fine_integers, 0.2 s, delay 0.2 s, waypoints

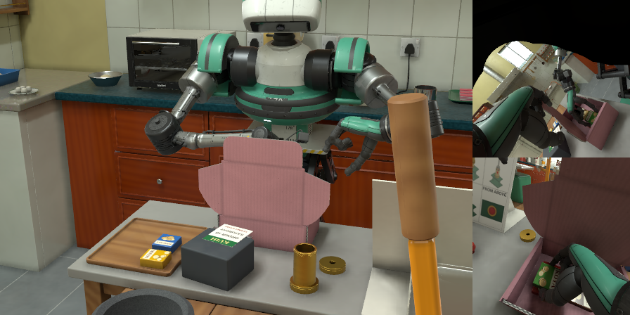R 472 132 44, -1 42 -91, 100 0 -1, 34, tips 15 12 124, 14 76 126, 6 45 63, -10 42 56, -22 42 51. L 533 248 238, -3 -54 -84, 45 75 -49, 38, tips 15 -10 125, 15 -83 126, 6 -43 74, -10 -40 66, -21 -39 60. Base. Camera 1754 433 655, -90 -31 -32, -32 95 -1
47153,13158,4378,-19743,-19779,-4259,3365,1459,1188,12445,1446,7588,12566,610,4518,6302,-972,4248,5592,-2214,4207,5064,53317,24797,23844,6862,28401,-8353,3822,1532,-1007,12464,1546,-8313,12567,631,-4344,7419,-957,-4021,6585,-2134,-3914,5961,0,0,0

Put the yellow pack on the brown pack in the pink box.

47204,13174,4428,-19841,-19668,-4362,4825,1460,377,12446,1444,8882,12566,610,4501,6949,-970,4044,6025,-2153,4029,5546,53211,24800,23819,6894,28405,-8391,3827,1485,-1010,12463,1548,-8271,12568,653,-4337,7482,-965,-3969,6561,-2086,-3917,6005,-63,59,0
